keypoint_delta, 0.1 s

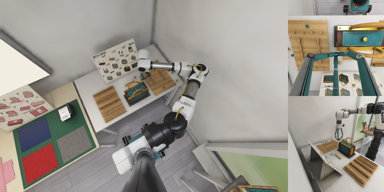R -8 966 541, 0 100 0, -100 0 0, 6, tips 0 -8 198, 9 5 198, -9 4 199. Base. Camera 1134, 0 93 36, 100 0 0

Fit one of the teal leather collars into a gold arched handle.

R498499499493501500505501500t500504499i493496498m507496497 B500500500
